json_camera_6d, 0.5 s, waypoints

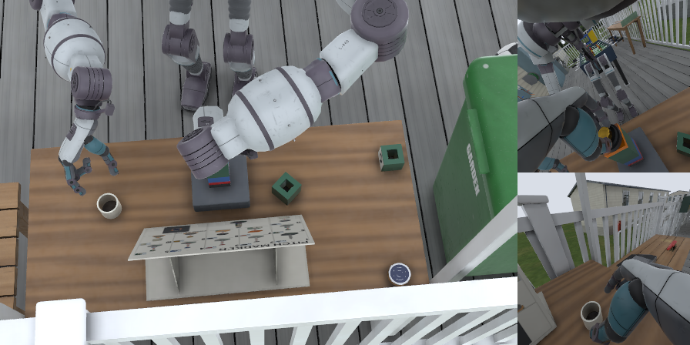R -417 18 1814, 35 74 58, -82 54 -20, 48, tips 22 11 154, 21 105 154, 9 54 93. L -104 -69 1655, 0 36 93, 13 92 -36, 19, tips 21 -38 153, 34 -77 154, 8 -78 154. Camera 1804, -1 -36 -93
{"right": {"position": [-0.417, 0.018, 1.814], "rotation": [0.457, 0.403, -0.793, -0.819, 0.539, -0.198], "gripper": 0.048, "thumb": [0.022, 0.011, 0.154], "index": [0.021, 0.105, 0.154], "middle": [0.009, 0.054, 0.093]}, "left": {"position": [-0.104, -0.069, 1.655], "rotation": [0.992, -0.116, 0.047, 0.125, 0.925, -0.359], "gripper": 0.019, "thumb": [0.021, -0.038, 0.153], "index": [0.034, -0.077, 0.154], "middle": [0.008, -0.078, 0.154]}}

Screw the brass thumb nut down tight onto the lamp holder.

{"right": {"position": [-0.417, 0.017, 1.815], "rotation": [0.456, 0.402, -0.794, -0.818, 0.540, -0.197], "gripper": 0.048, "thumb": [0.022, 0.011, 0.153], "index": [0.021, 0.104, 0.154], "middle": [0.009, 0.054, 0.093]}, "left": {"position": [-0.107, -0.071, 1.656], "rotation": [0.894, 0.416, -0.169, -0.449, 0.837, -0.312], "gripper": 0.021, "thumb": [0.020, -0.037, 0.153], "index": [0.034, -0.078, 0.154], "middle": [0.008, -0.079, 0.154]}}
